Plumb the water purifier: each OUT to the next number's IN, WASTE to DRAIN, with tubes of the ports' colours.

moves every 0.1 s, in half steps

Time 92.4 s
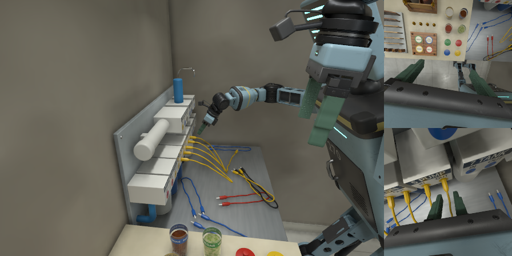C521 R509615526448584516529500596026e610568540 L548532333487599505532500595110e605508280

R596488504500556500500
R596508522500562498500
R591522542500564498500e540496514
R589532553498564498500
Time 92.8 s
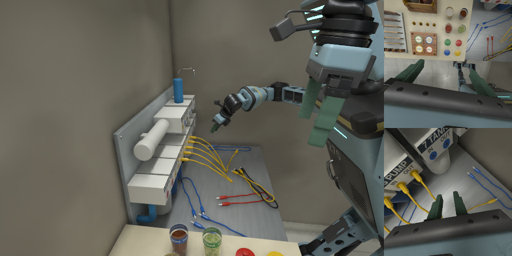C521 R529617533460584537568500573026e620567544 L547532333487599505532500595110e605508280

R588536559498564498500
R588538561500564498500
R586536561500564498500
R585536557500564500500
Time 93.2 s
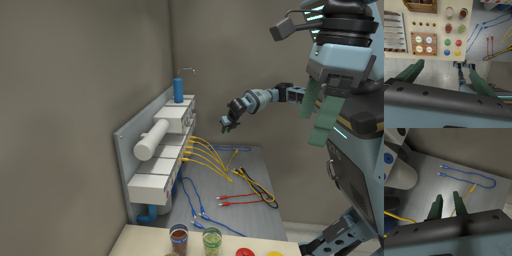C521 R551627547486585551596500527026e630569547 L547532333487599505532500595110e605508280

R583540553498564500500
R572552545498562500500
R556564534500562500500
R536580517500562500500e467518493
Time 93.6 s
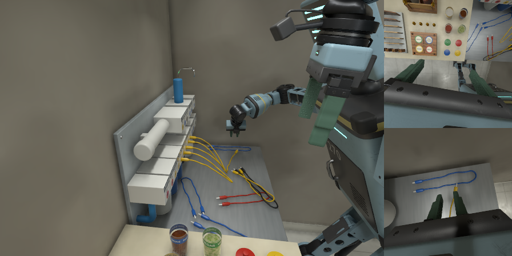C521 R563638555507585552599500486026e631571547 L548532333487599505532500595110e605508280

R518590505500562500500
R508576499500550500500
R504556499500534500500
R502528498500518500500
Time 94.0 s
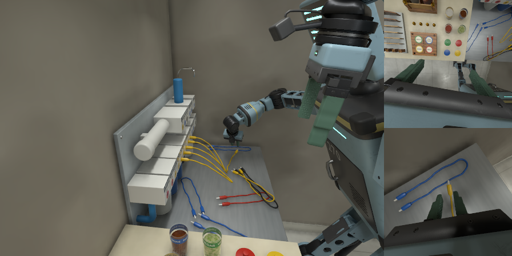C521 R564653555524585546589500454026e622576544 L547532333487599505532500595110e605509280

R500510498
hold
R500500500
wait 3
R502500502
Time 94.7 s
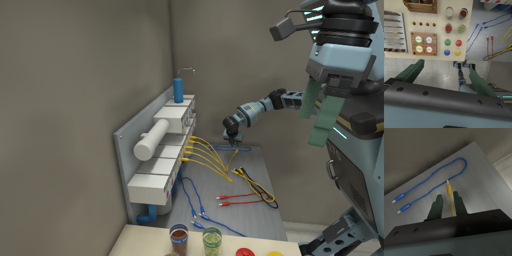C521 R565653554524585546588500453026e621577543 L548532333487599505532500595110e605509280

hold
R502500500
hold
hold
R505522509
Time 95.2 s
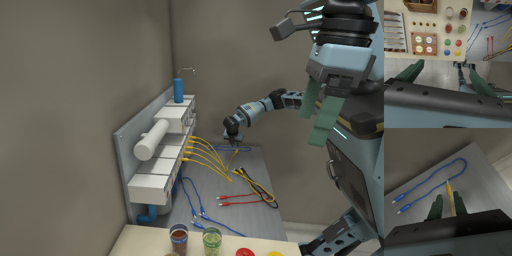C521 R565653555524585546588500453026e621577544 L547532333487599505532500595110e605509280

R510544518502502500500
R513556522504502499500
R513556522
R510544516
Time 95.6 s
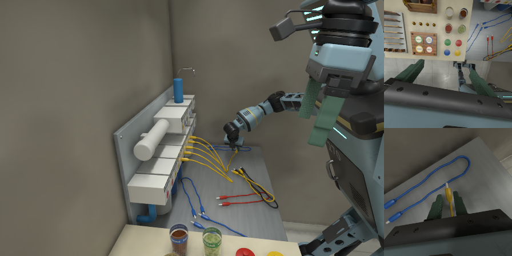C521 R567664559526584547588500452026e620581543 L547532333487599505532500595110e605509280

R505526509
R501510504500500500500
hold
hold
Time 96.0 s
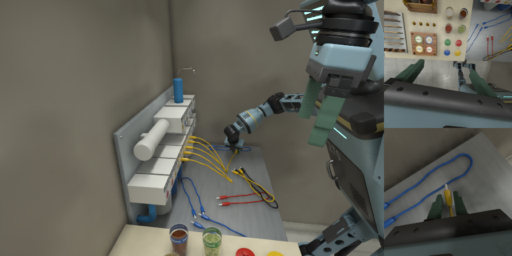C521 R568668560526584547588500452026e620582542 L548532333487599505532500595110e605509280

R500500500500500500474
hold
hold
hold
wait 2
